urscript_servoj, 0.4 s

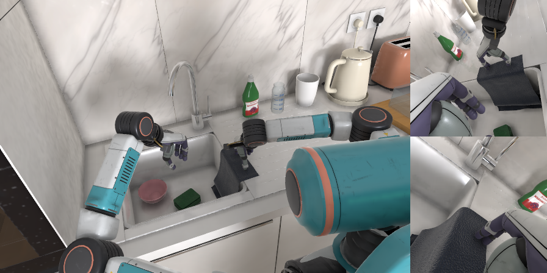R joints 99 23 -95 93 56 -80 84, 618 -12 931, 0 1 -100, 99 -17 0, 75, tips 15 2 122, 24 92 122, 6 92 123, -9 32 78, -18 32 70. L joints 86 56 -54 97 97 -83 -14, 545 229 1069, 0 0 -100, -58 81 0, 33, tips 15 -24 122, 21 -71 123, 5 -71 122, -13 -72 119, -27 -74 108. Torso joints 332. Camera -125 307 1653, 77 -20 -60, -31 -95 -9
servoj([1.7196, 0.4016, -1.6544, 1.6225, 0.9762, -1.3969, 1.4668]) # right
rq_move(49) # right
set_thumb([0.015, 0.002, 0.122]) # right
set_index([0.024, 0.092, 0.122]) # right
set_middle([0.006, 0.092, 0.123]) # right
set_ring([-0.009, 0.032, 0.078]) # right
set_little([-0.018, 0.032, 0.070]) # right
servoj([1.5063, 0.9773, -0.9423, 1.6914, 1.6975, -1.4489, -0.2451]) # left
rq_move(166) # left
set_thumb([0.015, -0.024, 0.122]) # left
set_index([0.021, -0.071, 0.123]) # left
set_middle([0.005, -0.071, 0.122]) # left
set_ring([-0.013, -0.072, 0.119]) # left
set_little([-0.027, -0.074, 0.108]) # left
set_torso([0.332])

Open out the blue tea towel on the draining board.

servoj([1.7149, 0.4001, -1.6554, 1.6185, 0.9806, -1.3955, 1.4667]) # right
set_middle([0.006, 0.092, 0.124]) # right
set_ring([-0.008, 0.031, 0.078]) # right
set_little([-0.018, 0.032, 0.071]) # right
servoj([1.5064, 0.9765, -0.9424, 1.6895, 1.6976, -1.4492, -0.2461]) # left
set_thumb([0.015, -0.024, 0.121]) # left
set_index([0.021, -0.072, 0.122]) # left
